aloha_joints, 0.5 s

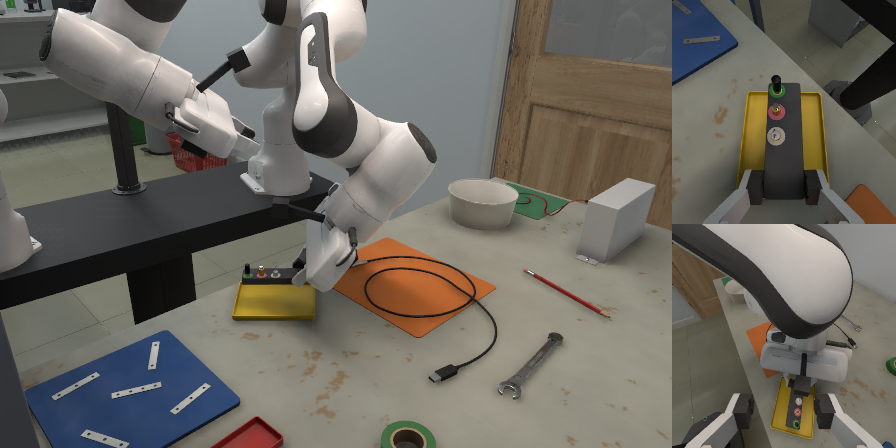R joints -68 -23 89 128 103 52 70, 583 -37 272, 34 78 -52, 92 -40 -1, 50. L joints 18 44 5 88 39 65 55, 641 13 61, -37 -52 -77, -82 58 0, 32. Camera 1263 -412 499, -71 56 -43, 62 79 2
[0.308, 0.766, 0.095, 1.528, 0.679, 1.140, 0.957, 0.40, -1.185, -0.400, 1.554, 2.240, 1.794, 0.903, 1.217, 0.62]

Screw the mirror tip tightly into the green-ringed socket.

[0.306, 0.785, 0.099, 1.521, 0.682, 1.131, 0.945, 0.00, -1.137, -0.430, 1.517, 2.238, 1.744, 0.865, 1.282, 0.62]
